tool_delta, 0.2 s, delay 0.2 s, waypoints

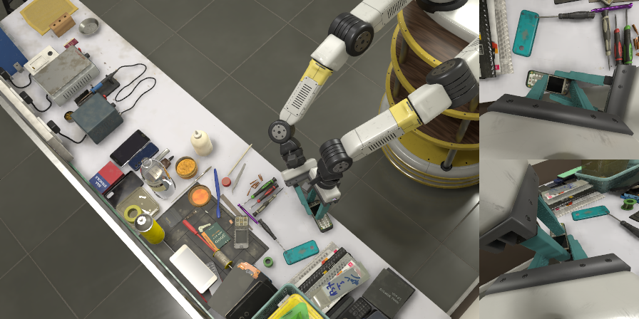R -4 1588 603, 34 50 -80, -92 0 -40, 42. L -7 1582 601, -25 95 -19, -39 8 92, 53. Camera 1606, -14 89 44, 99 15 0

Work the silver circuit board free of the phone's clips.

R490498504500498500490 L500497494496500499496
